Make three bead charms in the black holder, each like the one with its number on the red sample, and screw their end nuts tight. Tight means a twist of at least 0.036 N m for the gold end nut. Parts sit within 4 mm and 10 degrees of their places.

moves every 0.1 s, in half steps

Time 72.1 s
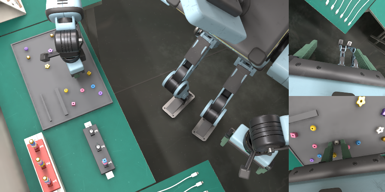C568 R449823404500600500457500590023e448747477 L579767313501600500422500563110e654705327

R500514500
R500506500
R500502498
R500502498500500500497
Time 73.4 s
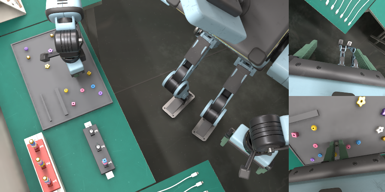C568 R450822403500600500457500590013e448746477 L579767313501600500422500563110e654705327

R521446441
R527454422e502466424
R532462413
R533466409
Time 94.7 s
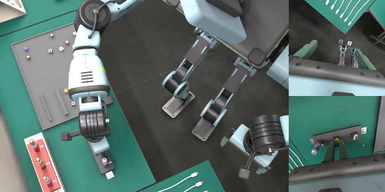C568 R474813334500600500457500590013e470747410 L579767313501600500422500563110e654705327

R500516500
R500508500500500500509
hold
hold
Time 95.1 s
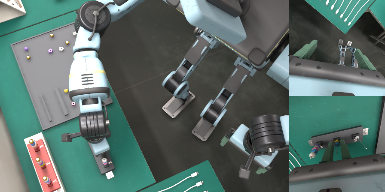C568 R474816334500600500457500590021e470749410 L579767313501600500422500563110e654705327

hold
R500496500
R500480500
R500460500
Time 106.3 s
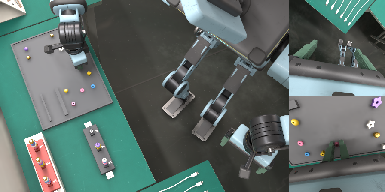C568 R451825413500600500457500590017e450750487 L579767313501600500422500563110e654705327

R500500500500500500497
hold
R500500500500500500497
hold
R500496500
R500478498
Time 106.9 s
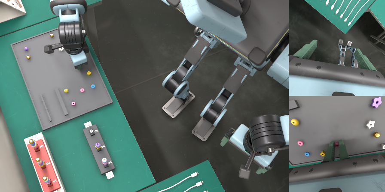C568 R451825413500600500457500590014e450750487 L579767313501600500422500563110e654705327

R502458492
R511450466
R518450434e492466434
R524456411e491464409
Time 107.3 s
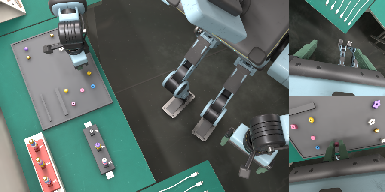C568 R453815405500600500457500590014e449746480 L579767313501600500422501563110e654705327

R528466404e497466403
R528472404e503476398
R526470403e508482401
R528468402e515478405
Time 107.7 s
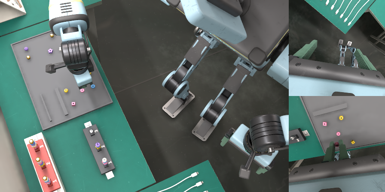C568 R459807384500600500457500590014e449740458 L579767313501600500422500563110e654704327

R528472402
R526472401
R527474399
R527484399
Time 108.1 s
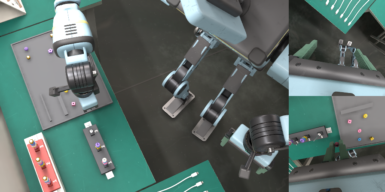C568 R465801362500600500457500590014e455737437 L579767313501600500422501563110e654705327

R529492400
R528500402
R525504407e558508413
R518506428e550510432
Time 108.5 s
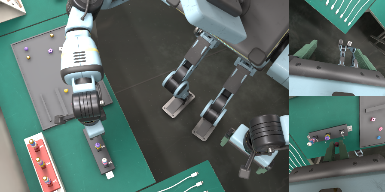C568 R471801340501600501457500590014e467739416 L579767313501600500422501563110e654705327

R512504450
R506502475
hold
hold
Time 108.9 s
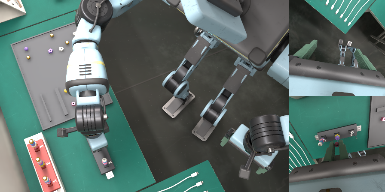C568 R473801333500600500457500590014e472741410 L579767313501600500422500563110e654705327

hold
R501506502
R505514505
R503514505
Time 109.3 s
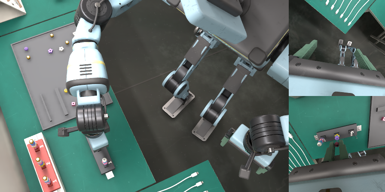C568 R473803334500600500457500590014e471741410 L579767313501600500422500563110e654705327

R500510500
R500510500
R500510500
hold
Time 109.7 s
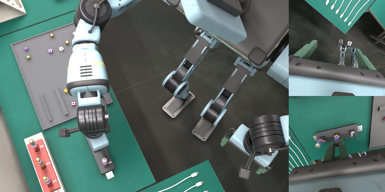C568 R474805334500600500457500590014e471742410 L579767313501600500422500563110e654705327

hold
hold
R502512499
R502526499
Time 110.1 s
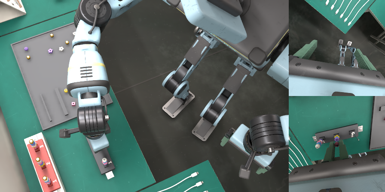C568 R474806334500600500457500590014e471743410 L579767313501600500422500563110e654705327

R500530500
R500524500
R500516500
R500508500500500500508
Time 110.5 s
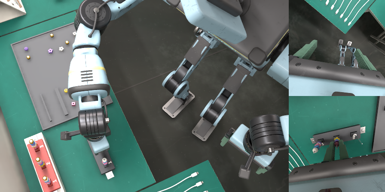C568 R474812334500600500457500590014e471746410 L579767313501600500422500563110e654705327

hold
hold
hold
R500498500
R500478500
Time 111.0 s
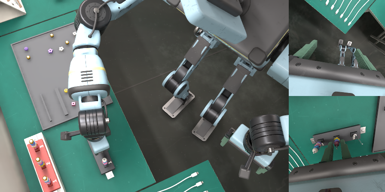C568 R474812334500600500457500590022e471746410 L579767313501600500422500563110e654705327

R499458504
R494448525
R487452552
R478474579500498500500
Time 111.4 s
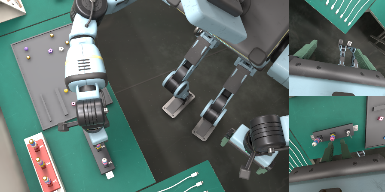C568 R472802340500600500457500590022e466740416 L579767313501600500422500563110e654705327

R474498597e445480589
R473508602500498498500e450484595
R475510603500498498500
R474514605502496500500
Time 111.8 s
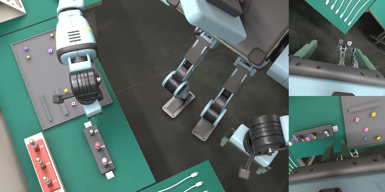C568 R467802362500600499455501589022e455737437 L579767313500600500422500563110e654705327

R473518602502496500500
R473518602502496499500
R473518602
R475518603500496500500e489510604
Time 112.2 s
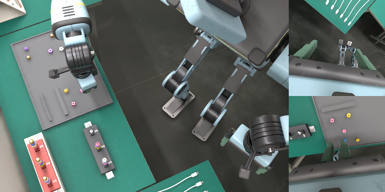C568 R461806384500600500453500588022e449739459 L579767313500600500422500563110e654705327

R475518603500496500500
R473516602502496500500
R473518602502496500500
R475518601
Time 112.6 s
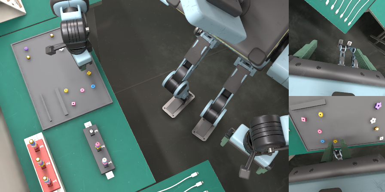C568 R456809404500600500450500587022e449744483 L579767313500600500422500563110e654705327

R475516601502498500500
R473516602502496500500
R473520601
R476524597500498498500
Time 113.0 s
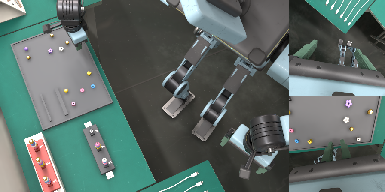C568 R450813427500600500448500585022e457753506 L579767313500600500422500563110e654705327

R478526589
R481528569502498500500
R489526545
R495514521
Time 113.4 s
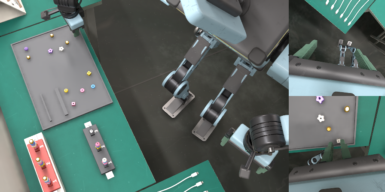C568 R446820445500600500447500585022e465760519 L579767313500600500422500563110e654705327

R499504506
hold
hold
R498510500
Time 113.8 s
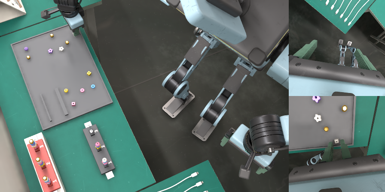C568 R446820446500600500447500585022e466760520 L579767313501600500422500563110e654705327

R499520498500502500500
R500522498
R500518500500500500496
R500512500
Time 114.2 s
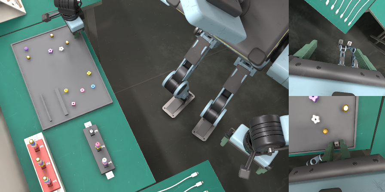C568 R446825446500600500447500585018e465760519 L579767313501600500422500563110e654705327

R500508500
hold
hold
R500500500500500500497
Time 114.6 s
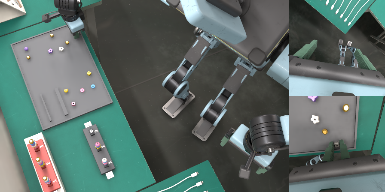C568 R446825446500600500447500585015e465760519 L579767313501600500422500563110e654705327

hold
R500500500500500500497
hold
R500500500500500500497
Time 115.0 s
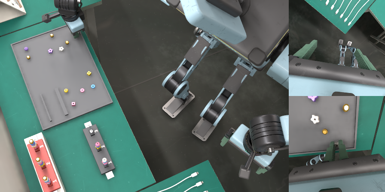C568 R446825446500600500447500585012e465760519 L579767313501600500422500563110e654705327

hold
R500496500
R500478498
R502460492
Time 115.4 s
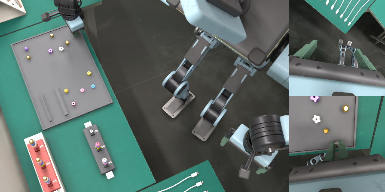C568 R446822445500600500447500585012e465760519 L579767313501600500422500563110e654705327

R509454465
R516456434500502500500
R522466413e453460425
R524476403500502500500e452452412 Le500494502
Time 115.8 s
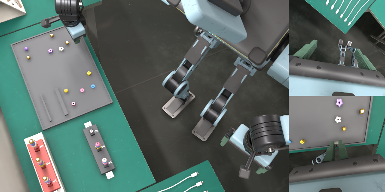C568 R449813430500600500448500586012e458754509 L579767313501600500422501563110e654704327

R525482399500504500500e457450405
R524480401
R524480401498502500500
R526482401498504500500
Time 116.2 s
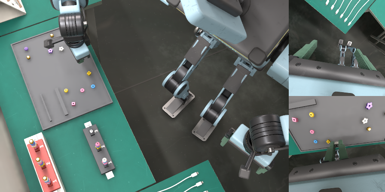C568 R455809408500600500450500587012e450745486 L579767313501600500422501563110e654704327

R526482401
R524480401500502500500
R524480401500504500500e504470402
R524480401498504500500
